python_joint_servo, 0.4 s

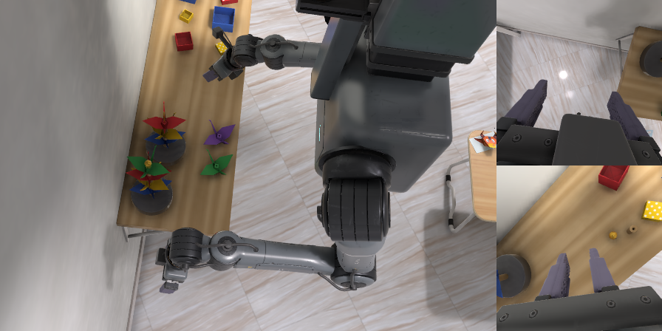R joints -30 5 12 104 -4 -48 -147, 323 -378 933, 43 -17 -89, -54 -84 -11, 32. L joints -19 -1 1 116 1 -86 -2, 364 250 1029, 21 0 -98, 0 -100 0, 94. Torso joints 706. Base. Camera 284 612 2484, -5 -41 -91, -99 -8 10
right.servo_j([-0.526, 0.091, 0.201, 1.812, -0.074, -0.836, -2.563])
right.gripper.move(0.032)
left.servo_j([-0.332, -0.014, 0.015, 2.032, 0.021, -1.494, -0.042])
left.gripper.move(0.094)
torso.move(0.706)
base.move(0.000, 0.000, 0.000)

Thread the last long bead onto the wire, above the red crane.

right.servo_j([-0.574, 0.274, 0.248, 1.498, -0.194, -0.321, -2.654])
left.servo_j([-0.332, -0.013, 0.014, 2.032, 0.022, -1.493, -0.040])
